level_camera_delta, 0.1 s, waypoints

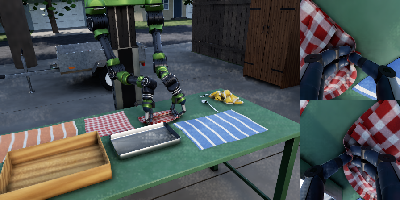R -41 659 1227, 1 100 2, 22 -2 98, 0, tips 0 -5 141, 12 8 143, -12 7 143. L 148 660 1302, -4 100 3, 84 4 -54, 0, tips 0 6 141, 12 -7 143, -12 -7 143. Base. Camera 673, -2 39 92, 100 5 0

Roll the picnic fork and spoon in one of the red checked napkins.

R502502499501500500500t500504499i500496499m500497499 L500502500500500501500t500499499i500504500m500503500 B500500500
